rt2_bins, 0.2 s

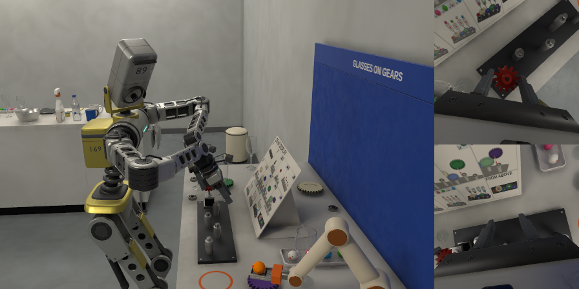R 438 -239 147, 50 2 -87, 3 -100 0, 52. L 368 -47 107, 31 -39 -87, -78 -63 0, 53. Base. Camera 383 -1530 769, 1 95 -31, 100 -2 -2

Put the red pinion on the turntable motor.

0 128 128 128 128 128 128 135 128 128 124 128 128 128 156 128 128 128
